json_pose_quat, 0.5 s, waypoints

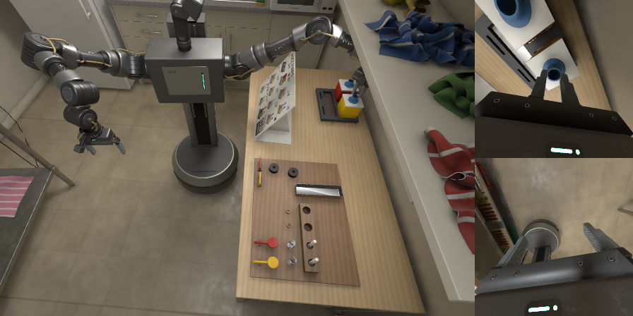R 511 -301 154, 0 0 -100, 0 -100 0, 110. L 178 851 155, 0 -1 -100, 77 64 0, 26. Base. Camera 1072 196 949, -54 4 -84, 3 100 2
{"right": {"position": [0.511, -0.301, 0.154], "rotation": [0.000, 1.000, 0.000, 0.000], "gripper": 0.110}, "left": {"position": [0.178, 0.851, 0.155], "rotation": [0.003, 0.426, 0.905, -0.002], "gripper": 0.026}, "base": [0.000, 0.000, 0.000]}

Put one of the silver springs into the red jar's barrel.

{"right": {"position": [0.511, -0.301, 0.153]}, "left": {"position": [0.178, 0.851, 0.169], "rotation": [0.003, 0.426, 0.905, -0.001]}}
